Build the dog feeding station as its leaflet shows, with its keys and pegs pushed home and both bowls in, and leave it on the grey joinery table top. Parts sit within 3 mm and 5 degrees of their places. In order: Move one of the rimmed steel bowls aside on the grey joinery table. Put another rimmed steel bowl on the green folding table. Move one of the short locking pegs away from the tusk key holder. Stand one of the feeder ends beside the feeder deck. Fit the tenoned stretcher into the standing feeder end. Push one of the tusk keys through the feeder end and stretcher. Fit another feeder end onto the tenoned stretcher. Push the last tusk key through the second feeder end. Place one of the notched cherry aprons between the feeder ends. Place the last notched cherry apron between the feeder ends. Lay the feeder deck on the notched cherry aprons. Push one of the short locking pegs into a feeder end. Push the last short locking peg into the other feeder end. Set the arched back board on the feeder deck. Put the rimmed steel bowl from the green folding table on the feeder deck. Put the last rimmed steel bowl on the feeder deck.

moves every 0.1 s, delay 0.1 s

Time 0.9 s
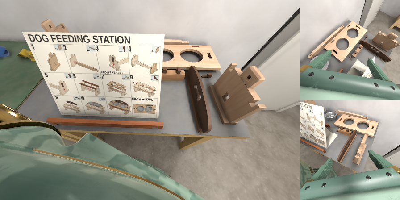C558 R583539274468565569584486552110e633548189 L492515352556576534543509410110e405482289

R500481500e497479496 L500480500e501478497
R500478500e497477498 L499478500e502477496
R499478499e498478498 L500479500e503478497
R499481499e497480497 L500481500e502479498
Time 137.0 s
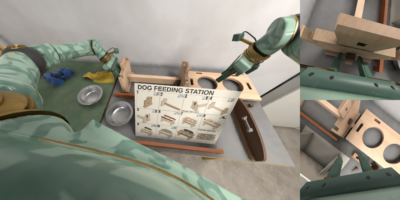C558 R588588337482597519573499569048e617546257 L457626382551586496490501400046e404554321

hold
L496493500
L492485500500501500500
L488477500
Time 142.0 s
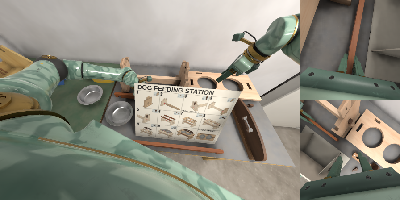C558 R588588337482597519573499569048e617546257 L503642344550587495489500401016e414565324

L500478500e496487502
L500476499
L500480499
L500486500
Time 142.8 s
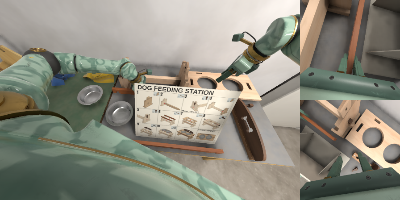C558 R588588337482597519573499569048e617546257 L503631344550587495489500401016e411558325

hold
hold
L500484500
L501468501
L501457502
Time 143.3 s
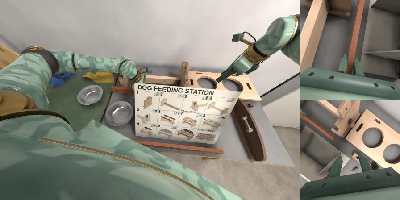C558 R588588337482597519573499569048e617546257 L503626344550587495489500401016e411557325

L501452501
L502449501
L503450504
L508456512499499499500
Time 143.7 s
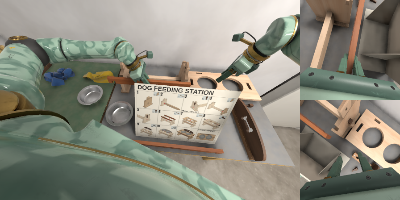C558 R588588337482597519573499569048e617546257 L504605345550587495489500401016e408550325

L514466521
L516486525
L515504523
L509511514
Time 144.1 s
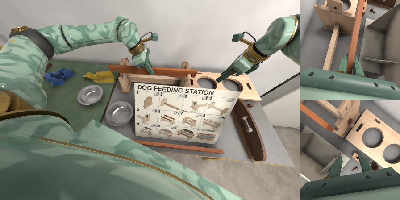C558 R588589337483597519573499569048e617546257 L510595354550586494490499401016e414545329

L503511504
L499508500
L499504499
hold
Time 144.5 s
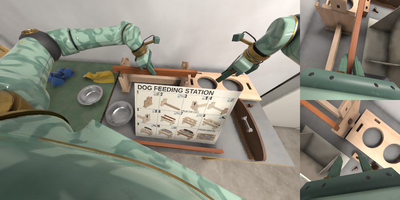C558 R588588337483597519573499569048e617546257 L511599357550586495490500401016e417547330

L500500499
hold
hold
L500504499e501498501
L499508499
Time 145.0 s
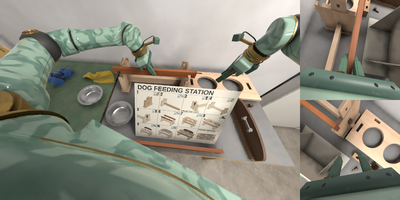C558 R588588337482597519573499569048e617546257 L511599356550586495490500401016e417548330

L499511499
L499511499
L499510499
L500507499
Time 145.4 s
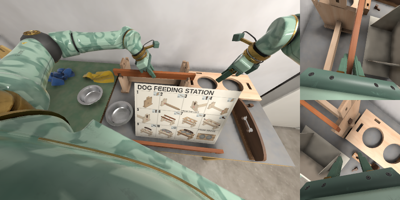C558 R588588337482597519573499569048e617546257 L511604356550586494490499401016e417549330

L500504499
L500502500
hold
hold
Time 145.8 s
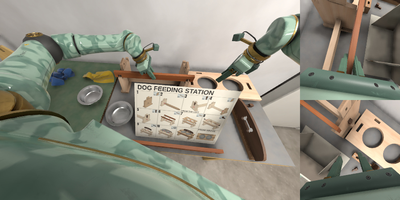C558 R588588337482597519573499569048e617546257 L511606356550586495490500401016e417550330

L500499499
hold
L499500499
L499502499500501501500
L500505499
L500506500
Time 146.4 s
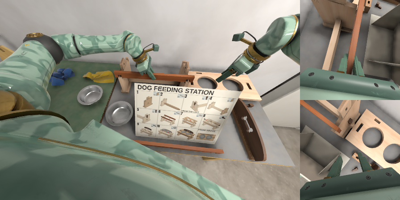C558 R588588337482597519573499569048e617546257 L511607356550587494489499401016e418550330

L499506500
L499505499
L500505499
L500503499
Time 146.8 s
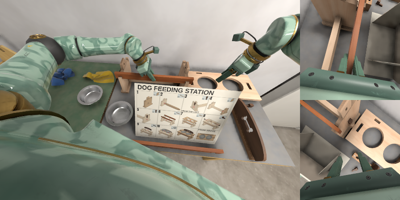C558 R588588337482597519573499569048e617546257 L511610356549587494489499401016e418551330

L499502500
L499501500
hold
hold
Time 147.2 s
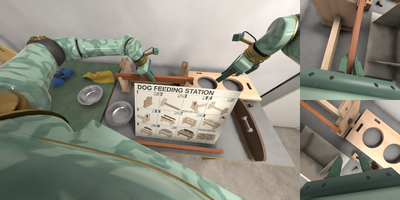C558 R588588337482597519573499569048e617546257 L511611356550586494489499401016e418552330

L499501500500500502500
L499501500500499503500
L500501500
L500501500
hold
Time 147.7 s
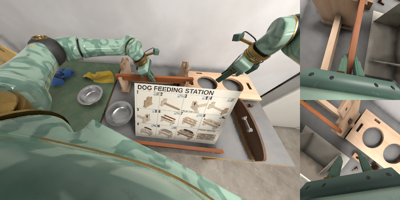C558 R588588337482597519573499569048e617546257 L511612356548587494490499400016e419552330

hold
L499504499
L499510500500500501500
L500509500
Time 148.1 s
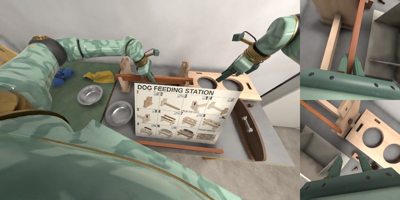C558 R588588337482597519573499569048e617546257 L511613356548588494490499400016e419552330

L500505499
L499502499
hold
hold
L499501499
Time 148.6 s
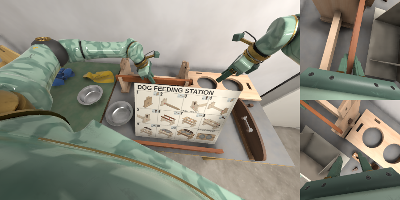C558 R588588337482597519573499569048e617546257 L511615357547588495490499400016e420553331

L499500499499501500522
hold
hold
hold
hold
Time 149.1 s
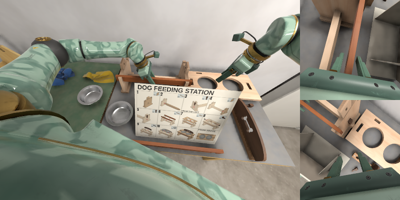C558 R588588337482597519573499569048e617546257 L511615356547588494489499401038e420553330

hold
R500485495500499500500 L497493500
R499470489501497501500 L493486501
R498466474501494502500 L489479501
R498472459501492503500 L487476500
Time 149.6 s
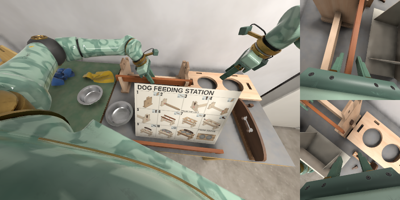C558 R588580333481596520570499571048e619543256 L509611357547588494489498401038e418552330

R498479451501491503500 L489479500
R497484448501490504500 L491483501
R492491447501489504500 L494489501
R487498447501488504500 L497494500
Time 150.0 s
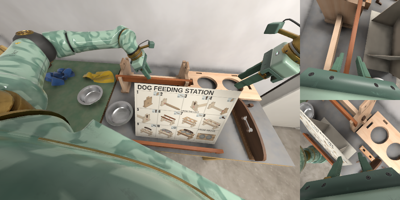C558 R586571312474595519560500580048e628540241 L504603357547588494489499401038e414548329

R481508451501488505500
R476517455501488505500 L500499499
R472525462501488504500
R468530466501488504503
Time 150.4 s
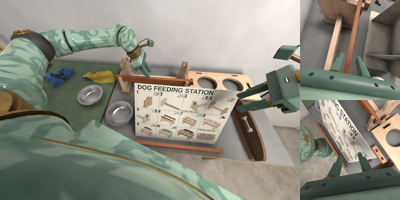C558 R577576292465592517544501590048e634544226 L504602357547588494489498401038e413547328

R467533470501488505500
R467534473501488505500
R468535474501489504500
R469535475501490504500
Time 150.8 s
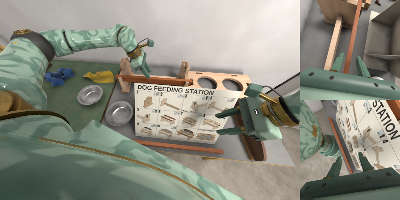C558 R563591280457590511528501596051e634553220 L504602357547588494489498401038e413547328

R470537476501490504500
R472539479502491503500
R476544484501494502500
R482545489500496502500
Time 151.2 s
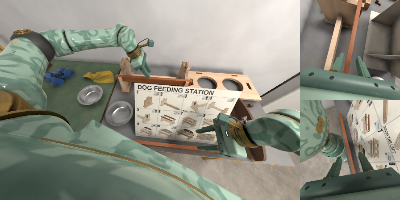C558 R550609270452587507514500599051e631563219 L504602357547588494489498401038e413547328

R486543494
R488536498
R490525499501500500500
R493515500
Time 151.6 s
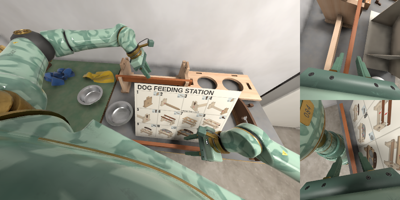C558 R543627268450587505511500599051e626575219 L504602357547588494489498401038e413547328

R496507500
R498503500
hold
hold
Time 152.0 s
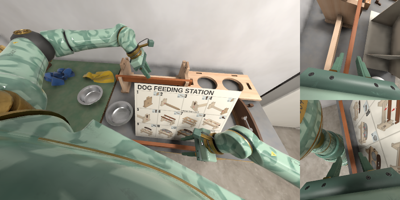C558 R542630268450587506511500599051e625576219 L504602357547588494489498401038e413547328

hold
R496506501
R493512502
R491516502
R489517501
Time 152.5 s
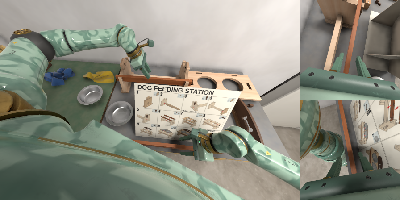C558 R540633269450587506511499599051e623579221 L504602357547588494489498401038e413547328

R490516501
R491514501
R493513501
R494511500
